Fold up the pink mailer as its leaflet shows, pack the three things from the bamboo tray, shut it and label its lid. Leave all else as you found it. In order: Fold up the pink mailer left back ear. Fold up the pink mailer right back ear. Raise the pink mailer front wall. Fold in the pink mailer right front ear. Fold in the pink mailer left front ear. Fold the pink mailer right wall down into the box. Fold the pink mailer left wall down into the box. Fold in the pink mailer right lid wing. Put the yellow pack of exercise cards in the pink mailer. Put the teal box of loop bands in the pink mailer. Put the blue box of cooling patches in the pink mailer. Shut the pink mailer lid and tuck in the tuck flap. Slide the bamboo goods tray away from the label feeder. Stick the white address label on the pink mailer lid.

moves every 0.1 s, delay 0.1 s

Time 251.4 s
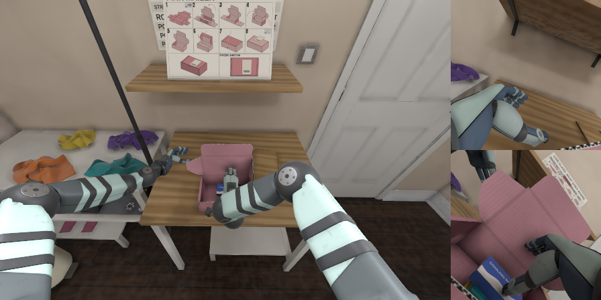C542 R504646362499576565500435576076t512497605i518585606m503586605r490586602e539573306 L459631386585534540542500409066t513500604i517421606m503421605r489421602e404576293 E500542

R502511505491500500500t503490497 L503500485500502500500
R501511503493500500500t503490496 L505500477500504500500
Rt503490497 L507500475500504500500
Rt503489496 L512498477500505499500
Rt503489497i500502499 L517498480501507496500t500503500
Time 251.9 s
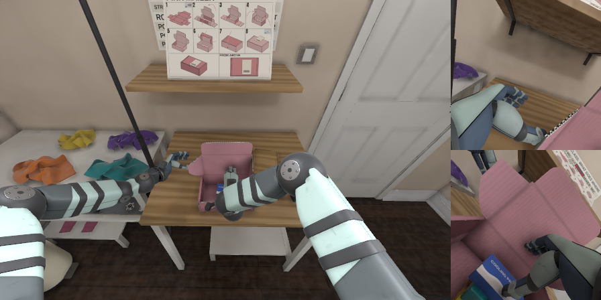C542 R504647363500583556501444583076t512496604i518584606m503585605r490586602e539566305 L462631375587534535537500407062t513496605i517421606m503421605r489421602e400574289 E500542

Ri500503499 L522496486502509492500t500505500
Rt505490497i500504498 L527495493503510489500t500507500
Rt504491497 L529494500504512487500
Rt506491497i500504498 L530494504503513487500t502505499
Rt504491497i500505497 L529494507502514488500
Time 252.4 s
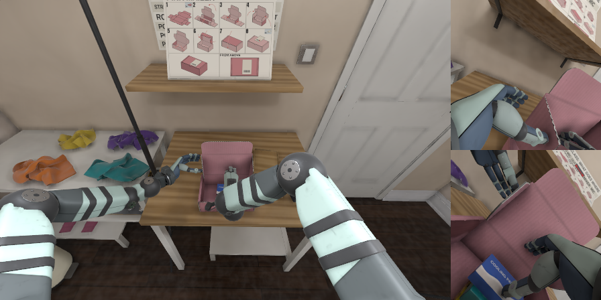C542 R504647364500583556501444583077t512495604i518584606m503585605r490586602e539566305 L475628372597515518518500402068t511502605i517421606m503421605r489421602e405582293 E500542

R501509499t506492497i500505497 L529494509501515490500
R501509499500500500500t503493498i500505497m500501501 L523497507501513493500t502500500
Rt504494498i500506496 L512499503t502498500
Rt502495498i500507496 L503500500500501499500
Rt502496499i500506496m500499500 Lt501497501
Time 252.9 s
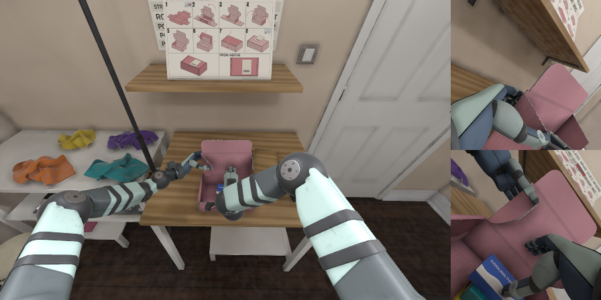C542 R504647363500583556500444583078t512495603i518586605m503586606r490586602e539566305 L484626374600504501501500400069t513503604i517421606m503421605r489421602e413589297 E500542

Rt500497499i500504498 Lt500497501
Rt503498500i500501500 Lm500501500r500501500
Rt504498500i500499501 Lt500499500i500503500m500504500r500504500
Rt504499501i500497502 Li500504500m500505500r500505500
Rt503500500i500497502 Lt499500500m500505500r500505500
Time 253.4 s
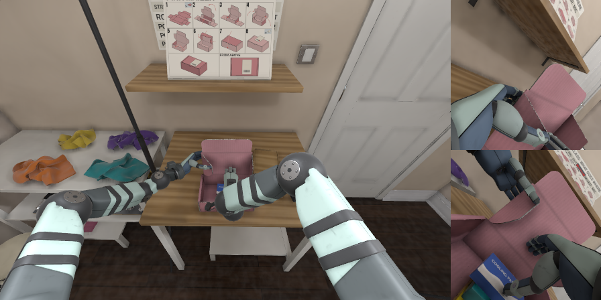C542 R504647363500583556500444583078t511497603i517589603m503585606r490586602e539566305 L484626374600504501501500400066t513502604i517423606m503424605r489423602e413589297 E500542

Rt505500501 Li500504500m500505500r500505500
Rt504499500 Li500504500m500505500r500505500
Ri500499501 Li500504500m500505500r500505500
Li500504500m500505500r500505500
Rt504499500 Li500504500m500505500r500505500
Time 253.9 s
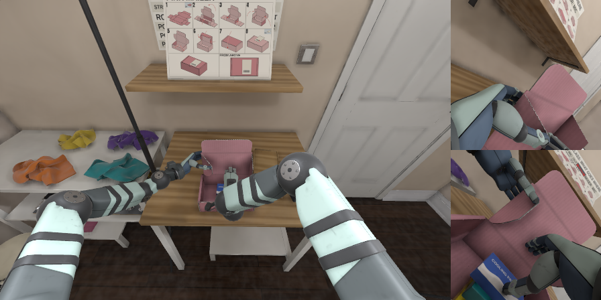C542 R504647363500583556500444583076t513498604i517587605m503585606r490586602e539566305 L484626374600504502501500400059t512503604i517429606m503432605r489431602e413589297 E500542

Rt506499500 Li500504500m500505500r500505500
Rt504500500 Li500504500m500505500r500505500
Rt503499500 Li500505500m500505500r500505500
Li500505500m500505500r500505500
Rt502499500 Lt500499500i500506500m500505500r500505500
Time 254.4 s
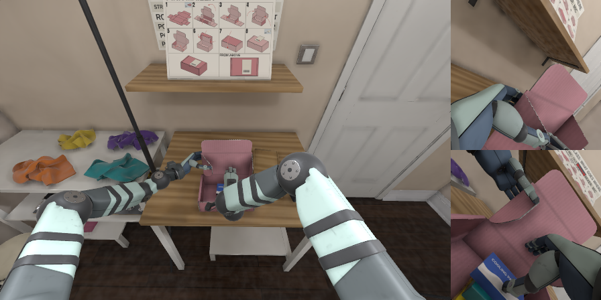C542 R504648363500583556500444583074t514499604i517586605m503585606r490586602e539566305 L484626374600504501501500400053t512503604i517435606m504439605r489438602e413589297 E500542

Rt502498500 Li500506500m500505500r500505500
Li500506500m500505500r500505500
Li500506500m500505500r500505500
Li500506500m500505500r500505500
Li500506500m500505500r500505500
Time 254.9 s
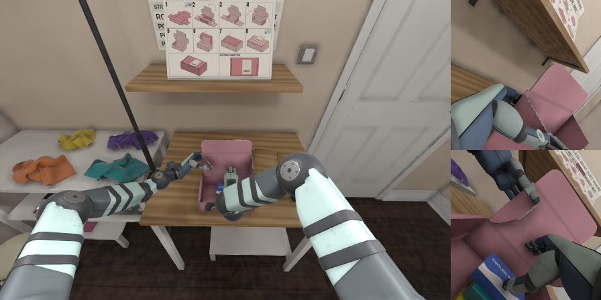C542 R504648363500583556501444583071t515502604i517586605m503585606r490586602e539567305 L484626374600504502502500400044t513503604i517445606m504447606r489446602e413589297 E500542

Li500506500m500506500r500505500
Li500506500m500500499r500503500
Li500506499m500499499r500499500
Li500506499r500499500
Lt501488501i500506498m500505499r500502499
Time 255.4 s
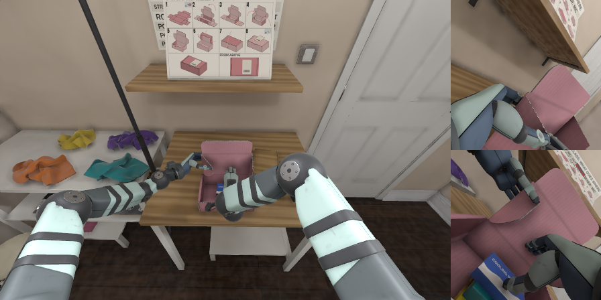C542 R504648363500583556501444583071t515502604i517585605m503585606r490586602e539567305 L484626374600504502502500400041t512504604i517451606m504449605r489449602e413589297 E500542

Lt501475501i500511496m500508498r501503499
Lt502464497i499516492m500511496r501505498
Ri501501499 Lt502472497i499516492
Lt502474492i498520491m501516495
Rm500501499 Li498518492m501515497
